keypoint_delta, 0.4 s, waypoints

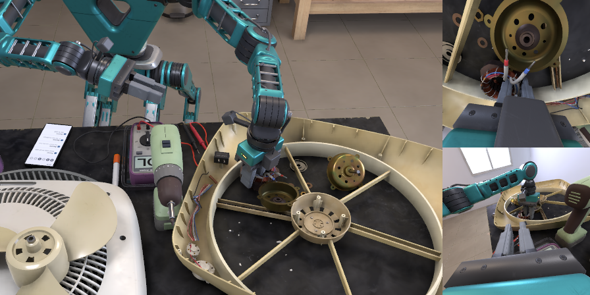R -113 692 920, 94 26 -22, -22 0 -97, 16. L 104 840 811, -9 99 8, -74 -1 -67, 20. Camera 869, 3 68 73, 100 -4 0

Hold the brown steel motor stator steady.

R500500500 L524495515517500515487499488
